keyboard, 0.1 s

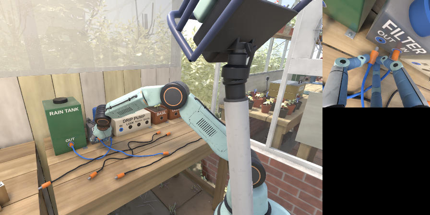R -334 474 833, -29 79 53, 79 -11 60, 7, tips 0 -24 145, 7 2 148, -2 2 146. Base. Camera 527, 0 32 95, 100 -1 0

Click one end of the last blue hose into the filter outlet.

> a3 w4 z21
